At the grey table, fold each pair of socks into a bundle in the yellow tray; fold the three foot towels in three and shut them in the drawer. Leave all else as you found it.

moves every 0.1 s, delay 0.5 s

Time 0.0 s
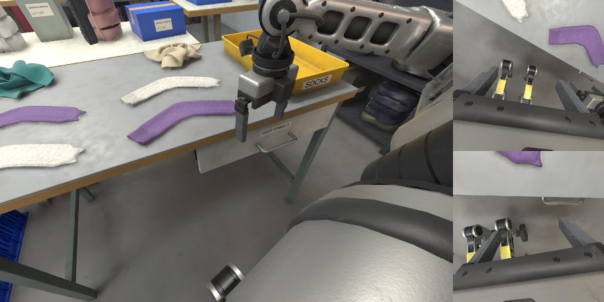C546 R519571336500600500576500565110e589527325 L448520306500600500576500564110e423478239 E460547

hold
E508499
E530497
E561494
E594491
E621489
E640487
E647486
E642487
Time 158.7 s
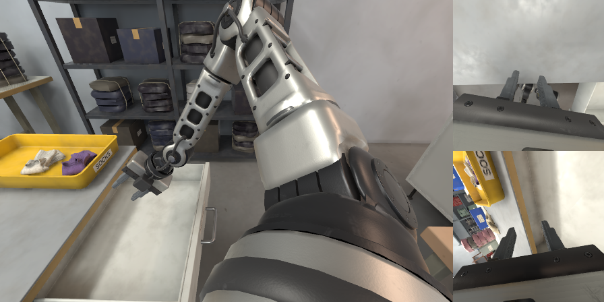C534 R426598346424564501564576500050e508503346 L379583222500600500527500596036e402539155 E437534

R503495492504491487500
R503495492504491487500
R503494491504490487500
R503494491504490487500e493499498
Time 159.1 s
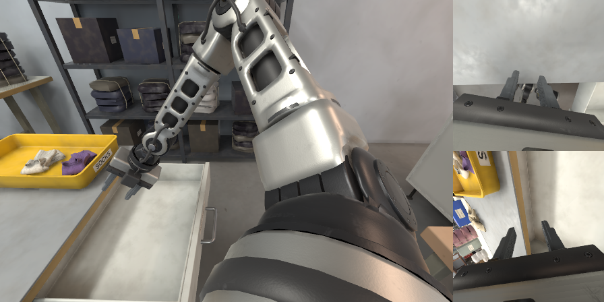C534 R426596343437577495576563514050e508499344 L379583222500600500527500596036e402539155 E437534

R503494491504491487500e493501499
R503495491504491486500e490502498
R503494491504491487500e488502498
R503493491504490487500e488502498
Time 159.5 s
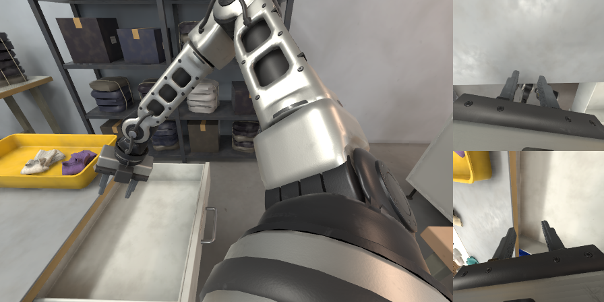C534 R427594339454589493584546529050e507498343 L379583222500600500527500596036e402539155 E437534

R503493491504490487500e486503497
R503494492504491487500e485504496
R503494493504492488500e485504496
R503495494503493490500e488503497
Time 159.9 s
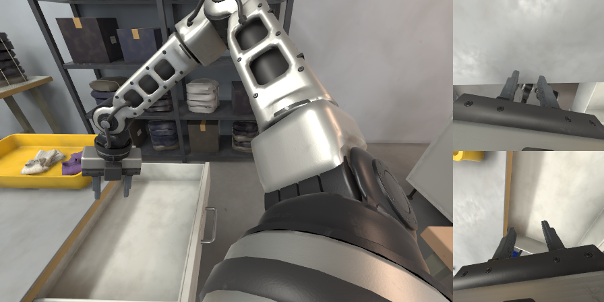C534 R428591336472596493586528542050e504498343 L379583222500600500527500596036e402539155 E437534

R502497496502495494500e492502498
R500498499501498497500e496501499
hold
hold
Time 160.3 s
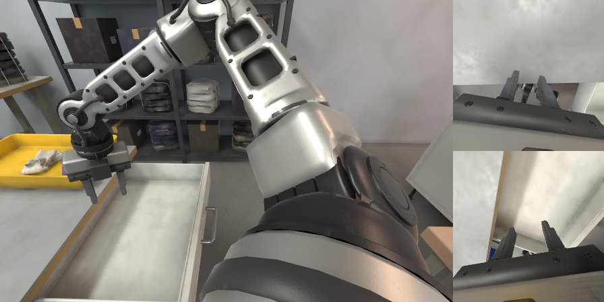C534 R430588332494600498582506556050e497500341 L379583222500600500527500596036e402539155 E437534

hold
hold
hold
R501501500
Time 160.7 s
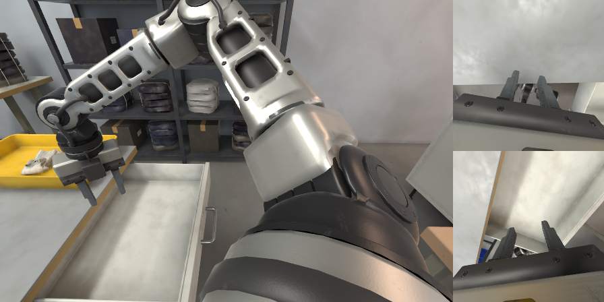C534 R430587331500600499580500560050e495501340 L379583222500600500527500596036e402539155 E437534

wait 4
R501498503
R503496506501501501500
R505494509502502501500
R507492512502502501500
R509490516502502501500e512493500
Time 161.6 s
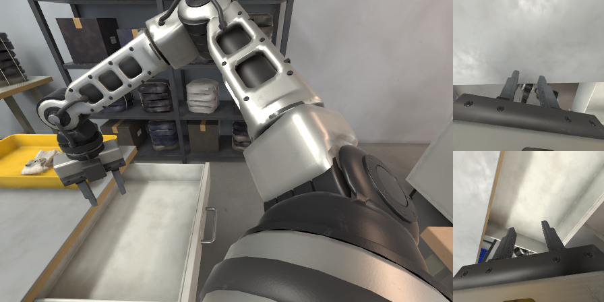C534 R430587331500600499580500560050e495501340 L379583222500600500527500596036e402539155 E437534

R511488518502503501500e515491500
R513486520503504501500e517492501
R516485522503504501500e520492501
R518485522502504501500e523493501
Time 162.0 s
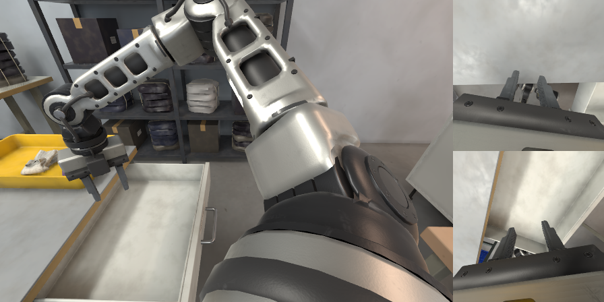C534 R432585335499600501581500558050e498500341 L379583222500600500527500596036e402539155 E437534

R520484522502505501500e526494502
R523484522502506502500e529494501
R525484522501506502500e531496501
R527486521500506502500e532499501
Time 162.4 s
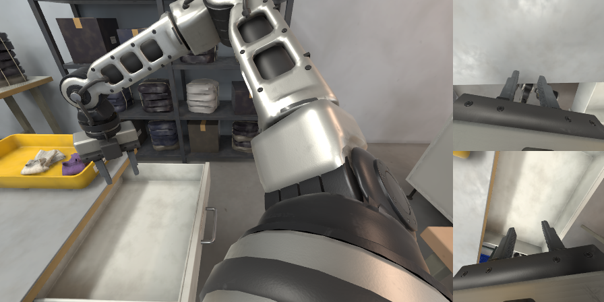C534 R438579343497600505584500554050e506496342 L379583222500600500527500596036e402539155 E437534

R529488519500506502500e533501500
R530490516499507502500e534503500
R531493514497508502500e534507500
R531497511496508502500e533511500
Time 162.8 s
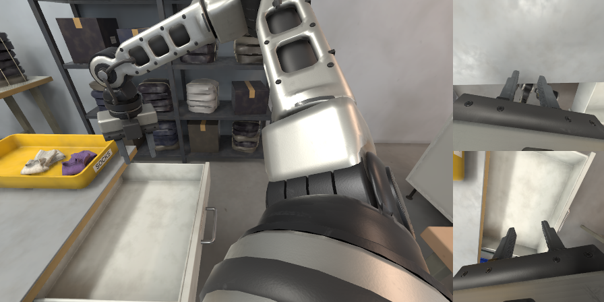C534 R448572353494600508588501547050e519494342 L379583222500600500527500596036e402539155 E437534

R531500507495508501500e532514500
R529502503493508501500
R527506500492507501500
R523510496491506501500e524524502
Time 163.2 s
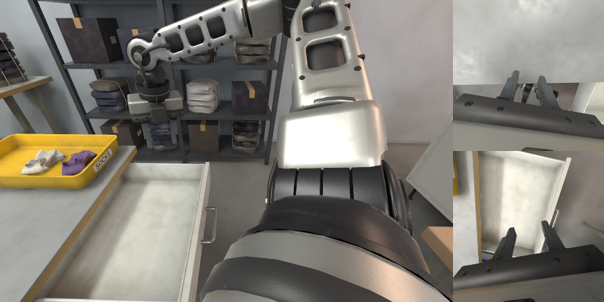C534 R461567361491599506593506537050e535496342 L379583222500600500527500596036e402539155 E437534

R519512492490505501500e521528503
R514513488489503501500e516529503
R509514485489501500500e511530504
R503514482489499500500e506532506
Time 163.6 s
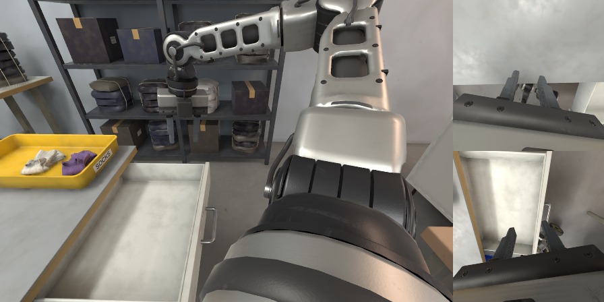C534 R473568362489599499596511526050e545501343 L379583222500600500527500596036e402539155 E437534

R498513482490498501500e503532506
R493511482491496502500e497532507
R489509482492495502500e491530509
R485508482493494501500
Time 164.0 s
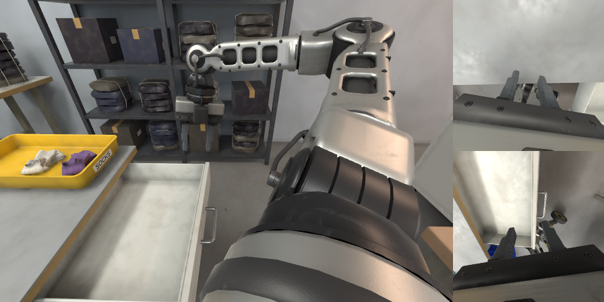C534 R480574357486597482597517518050e556516344 L379583222500600500527500596036e402539155 E437534

R481507483495493501500
R478506485496492501500e478522509 Le499500500
R476504486498492501500e475516509
R475501487501493501500e472511508
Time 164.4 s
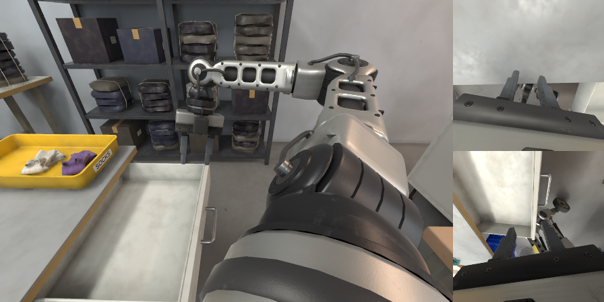C534 R478579349485594468595522521050e555530347 L379583222500600500527500596036e402539155 E437534

R475500488502493500500e472507507
R475499489503493500500e471504506
R475498490505493500500e472500505
R476497492506493500500e472496504
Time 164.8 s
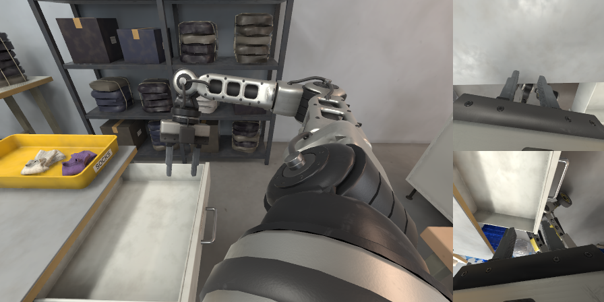C534 R468582343488591461592525530050e545539351 L379583222500600500527500596036e402539155 E437534

R477495494507494499500e472493503
R479494494507495499500e474491502
R481493496508495499500e476489501
R483492497509495500500e478487500
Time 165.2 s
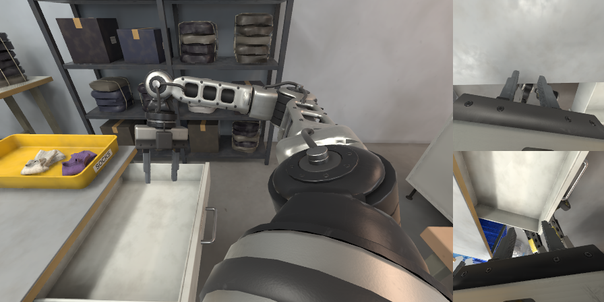C534 R457581337493593464588523541050e533541353 L379583222500600500527500596036e402539155 E437534

R485491498509496500500e481486500
R487491499508497499500e483485498 Le500499500
R488491500508497499500e485486498
R489491501508497500500e488488498
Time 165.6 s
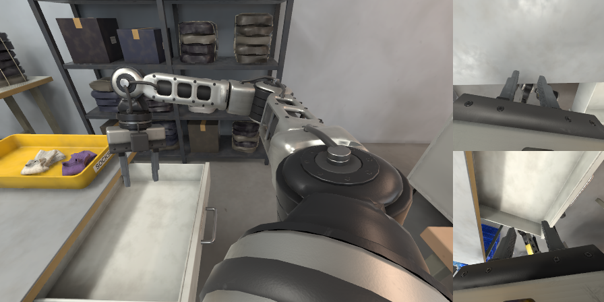C534 R448578335497597474585516551050e521537354 L379583222500600500527500596036e402539155 E437534

R491492501507498500500e488486497
R493493501506499500500e490487497
R494494501505499500500e494492498
R496495502504499500500e494493498
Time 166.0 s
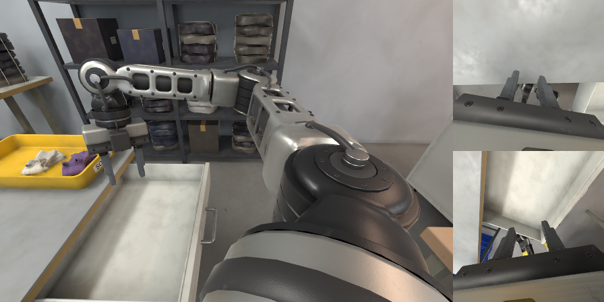C534 R443575335499599485582509556050e514533354 L379583222500600500527500596036e402539155 E437534

R497496501503499500500
R498497501502500500500
R499499500501500500500
hold
